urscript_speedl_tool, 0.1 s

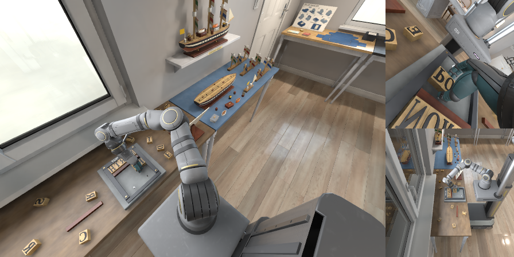R -275 662 325, 0 100 1, 75 0 -66, 43, tips 12 12 104, 18 66 106, 4 67 105. Base. Head -48 50. Camera 698, 0 76 65, 100 0 0

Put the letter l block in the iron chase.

speedl(in_tool([-0.001, 0.000, -0.080, -0.06, -0.06, 0.00]), a=5)
rq_move(119)
set_thumb([0.000, 0.000, 0.000])
set_index([0.000, 0.000, 0.000])
set_middle([0.000, 0.000, 0.000])
set_base([0.000, 0.000, 0.00])
set_head([0.00, 0.00])
